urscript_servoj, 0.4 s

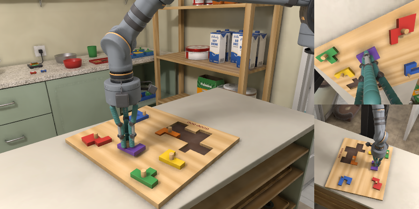R joints -9 -25 68 69 -13 50 -98, 600 289 54, 0 0 -100, 87 49 0, 13. Torso joints 841. Camera 19 576 433, 76 -53 -37, -58 -81 -4
servoj([-0.1590, -0.4416, 1.1803, 1.2048, -0.2299, 0.8750, -1.7154])
rq_move(230)
set_torso([0.841])

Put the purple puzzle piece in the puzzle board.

servoj([-0.0829, -0.4078, 1.0219, 1.3567, -0.2434, 0.8880, -1.3521])
rq_move(255)
